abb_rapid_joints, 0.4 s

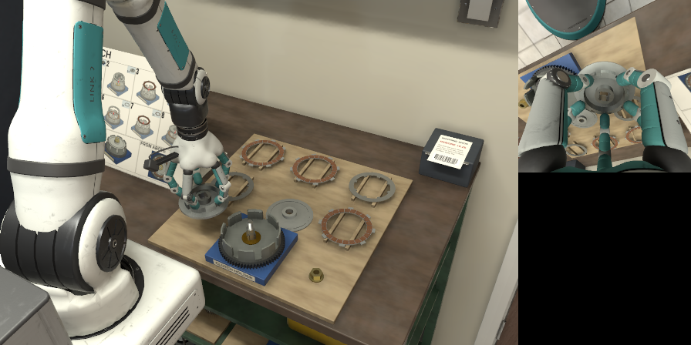R joints -17 23 128 0 29 3, 451 121 128, 0 0 -100, 97 23 1, 65, tips 0 -40 146, 40 -13 146, 24 33 146, -24 33 146, -40 -13 147. Torso joints 786. Base. Camera -191 -444 845, 65 43 -63, 51 -86 -5
MoveAbsJ [-16.8,23.0,127.6,0.4,29.0,3.4], vmax, fine, tool0;
g_MoveTo 65.1;
Set_thumb [0.0,-40.0,146.0];
Set_index [39.7,-12.8,146.3];
Set_middle [24.1,33.1,146.2];
Set_ring [-23.7,33.2,146.2];
Set_little [-39.5,-13.0,146.5];
Set_torso [785.9];
Set_base [0.0,0.0,0.0];

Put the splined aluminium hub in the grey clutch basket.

MoveAbsJ [-5.2,18.5,131.4,0.3,30.1,2.0], vmax, fine, tool0;
g_MoveTo 50.5;
Set_thumb [0.0,-25.0,141.0];
Set_index [14.7,-4.9,136.3];
Set_middle [10.0,14.1,137.2];
Set_ring [-9.8,13.2,137.1];
Set_little [-14.6,-5.0,136.5];
